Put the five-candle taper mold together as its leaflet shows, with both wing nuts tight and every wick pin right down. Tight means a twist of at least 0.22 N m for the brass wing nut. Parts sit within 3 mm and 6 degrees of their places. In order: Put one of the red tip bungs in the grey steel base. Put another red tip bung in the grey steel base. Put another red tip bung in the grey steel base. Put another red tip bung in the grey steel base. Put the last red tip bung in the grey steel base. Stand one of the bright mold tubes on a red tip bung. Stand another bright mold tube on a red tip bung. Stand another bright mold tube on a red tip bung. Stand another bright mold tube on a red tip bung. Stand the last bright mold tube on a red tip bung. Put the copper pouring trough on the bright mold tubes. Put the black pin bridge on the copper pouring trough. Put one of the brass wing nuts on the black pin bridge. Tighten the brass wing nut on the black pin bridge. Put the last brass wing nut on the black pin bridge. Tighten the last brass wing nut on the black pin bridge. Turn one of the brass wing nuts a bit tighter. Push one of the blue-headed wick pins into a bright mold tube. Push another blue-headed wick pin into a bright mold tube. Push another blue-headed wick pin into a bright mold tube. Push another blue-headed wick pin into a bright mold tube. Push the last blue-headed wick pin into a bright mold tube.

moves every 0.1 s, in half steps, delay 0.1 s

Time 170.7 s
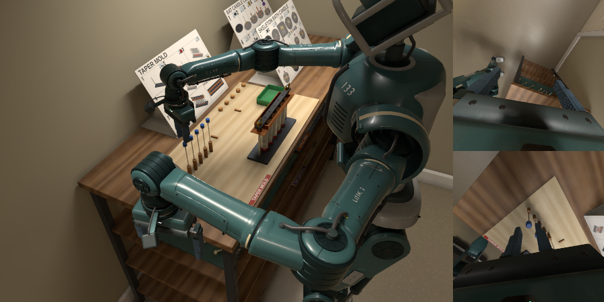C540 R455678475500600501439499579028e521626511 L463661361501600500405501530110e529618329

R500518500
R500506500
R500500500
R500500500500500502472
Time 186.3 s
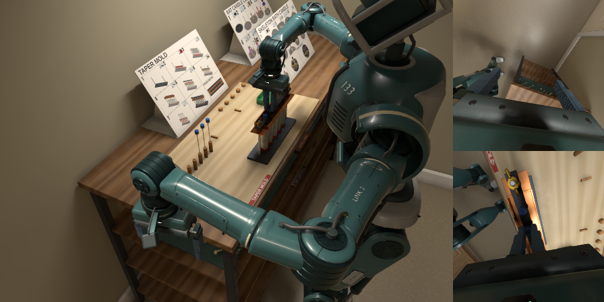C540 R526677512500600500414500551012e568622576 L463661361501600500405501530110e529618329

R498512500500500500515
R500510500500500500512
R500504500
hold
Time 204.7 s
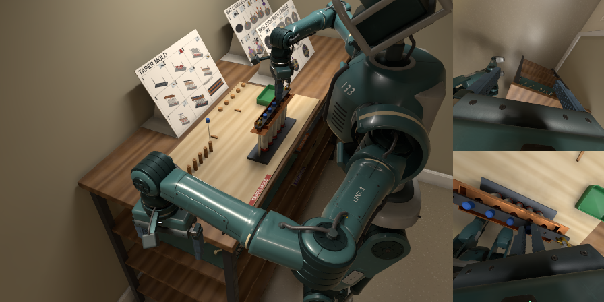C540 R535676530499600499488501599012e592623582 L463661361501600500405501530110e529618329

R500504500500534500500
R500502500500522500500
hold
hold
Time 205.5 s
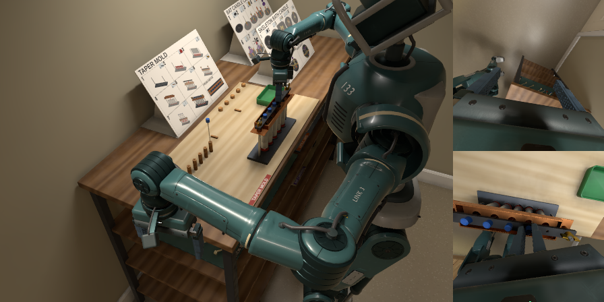C540 R535678530498600500508501600019e591624582 L463661361501600500405501530110e529618329

hold
R500496500
R498476500
R491456497
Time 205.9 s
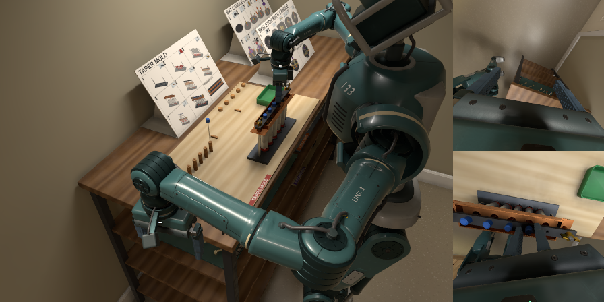C540 R535678530499600500508501600024e591624582 L463661361501600500405501530110e529618329

R461460485
R428476474500498498504
R411490467
R409496465
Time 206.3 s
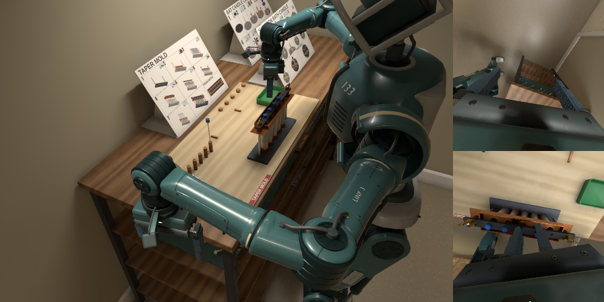C540 R522671525500600499507501600028e576621579 L463661361501600499405501530110e529618329

R409498465e411490465
R407500466500498502500e418488462
R407500466
R407498466500498500500
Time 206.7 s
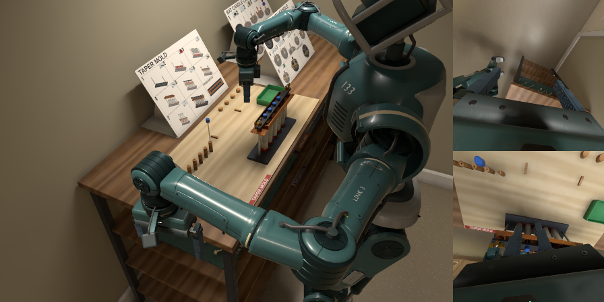C540 R504670519500600500506500600028e561620572 L463661361501600499405501530110e529618329

R407498466
R407500466500498502500
R407500468500498502500
R411500469
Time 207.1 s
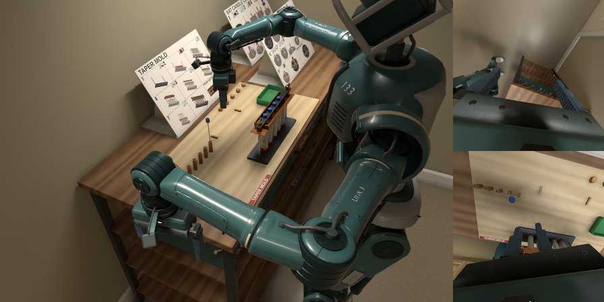C540 R482670510500600500505500600028e541619557 L463661361501600499405501530110e529618329

R435514477
R461526487
R483520497
hold
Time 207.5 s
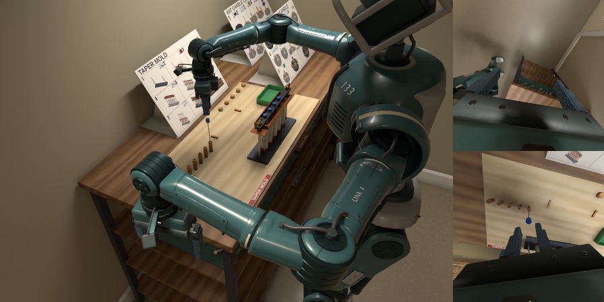C540 R472673506500600500505500600028e535620549 L463661361501600499405501530110e529618329

hold
hold
R498522502
R498542502
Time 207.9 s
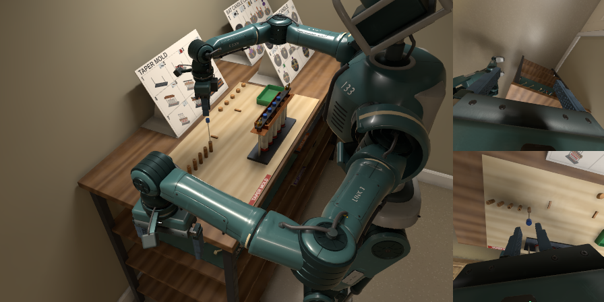C540 R472674506499600500505500600028e535621549 L463661361501600500405501530110e529618329

R500546502
R500534500
R500518500
hold
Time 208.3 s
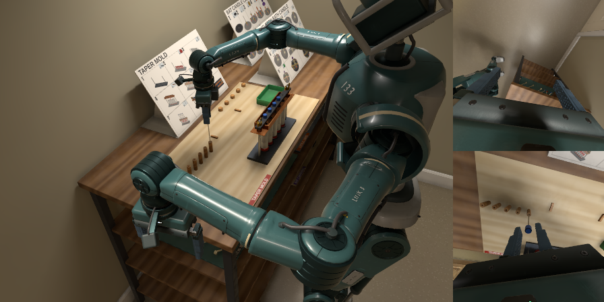C540 R472682507499600500505500600028e535625549 L463661361501600500405501530110e529618329

hold
R500500500500498500472
hold
hold
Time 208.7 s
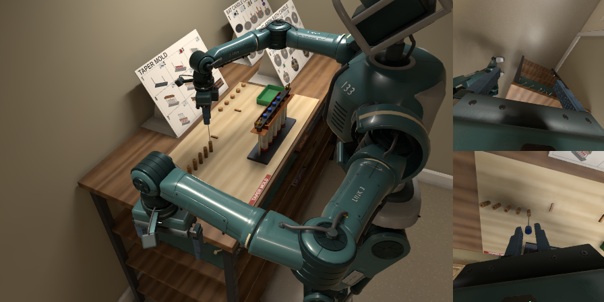C540 R472683507499600500504500600020e535625549 L463661361501600500405501530110e529618329

hold
hold
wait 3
R500488500
R500472500
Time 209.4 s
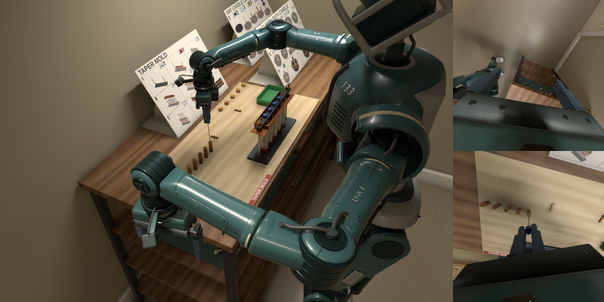C540 R472682507499600500504500600012e535625549 L463661361501600500405501530110e529618329

R498444500
R502422502
R516412507500496500500
R533414514500490500500
